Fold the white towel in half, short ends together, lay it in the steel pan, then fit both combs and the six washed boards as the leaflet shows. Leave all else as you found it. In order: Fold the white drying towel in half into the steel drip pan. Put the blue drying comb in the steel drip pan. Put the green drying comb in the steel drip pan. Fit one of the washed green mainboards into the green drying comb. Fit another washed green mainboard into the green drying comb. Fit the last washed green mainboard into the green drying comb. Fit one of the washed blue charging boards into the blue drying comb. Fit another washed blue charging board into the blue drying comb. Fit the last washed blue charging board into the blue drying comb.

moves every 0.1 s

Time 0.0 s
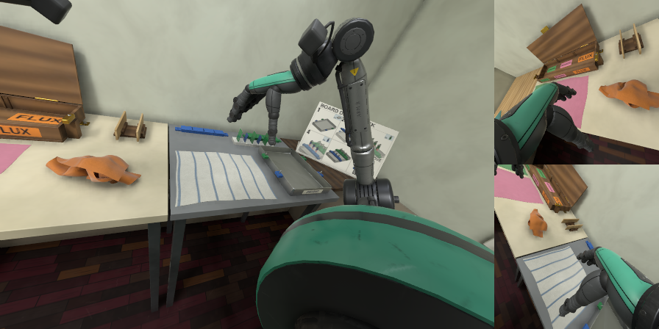C533 R512534341500600500419500558096t515488623i521606624m504606625r487607622l472604602e587548322 L419546303500600501581500442096t515512623i521394624m504394625r487393622l472396602e413526211 E444521

hold
R501495499 L501494499e502507504
R502487499501500501500e495495503 L502485499501500501500e507513509
R503479499e493490503 L502478499e513512511
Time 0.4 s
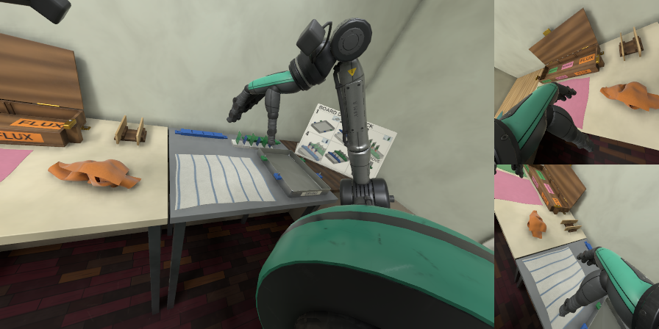C532 R510534342499600501419499558096t515488623i521606624m504606625r487607622l472604602e585551323 L417546303499600502581501442096t515512623i521394624m504394625r487393622l472396602e413532213 E444521

R502478499e495484501 L502478499e517508510
R500484499e497485500 L500484500e518509510
R498493501499500499500e495493502 L499495501499500499500e517517512
R497501502e494500502 L498504502e512519510
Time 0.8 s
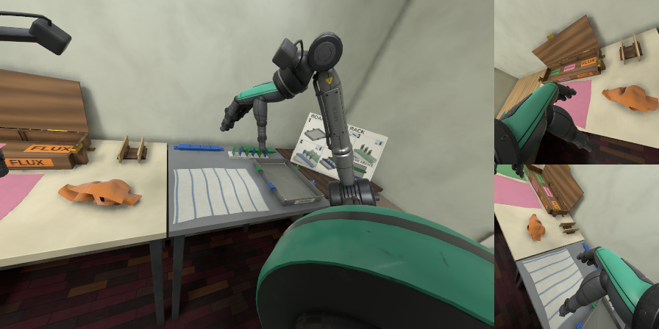C531 R505538346500600500418500557096t515488623i521606624m504606625r487607622l472604602e578555328 L412550306501600501582500443096t515512623i521394624m504394625r487393622l472396602e416547221 E444521

Re497502502 L498504502e505511505
hold
hold
hold
